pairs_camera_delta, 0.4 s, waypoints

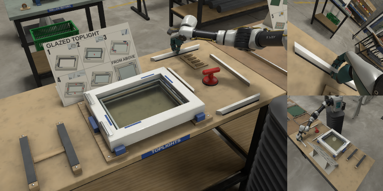R 190 -259 1607, 7 81 59, -40 -51 76, 11, tips 15 35 124, 23 61 125, 6 61 125, -10 40 63, -21 39 57. Base. Camera 1697, -6 -79 -61

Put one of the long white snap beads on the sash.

position x=-1 y=-8 z=-7 grip=-11 thumb thumb_x=+1 thumb_y=+12 thumb_z=-4 index index_x=-1 index_y=-7 index_z=-2 middle middle_x=-1 middle_y=-7 middle_z=-3 ring ring_x=+0 ring_y=+0 ring_z=-5 little little_x=+1 little_y=+1 little_z=-3 | base forward=+0 left=+0 turn_left=+0.0
